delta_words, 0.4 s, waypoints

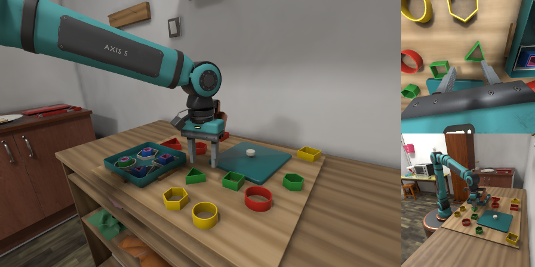R -4 262 499, 0 100 1, -88 -1 48, 58. Base. Camera 340, -2 34 94, 100 5 0

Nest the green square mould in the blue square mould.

R right 83 down 7 near 32 cw 7 B500500500
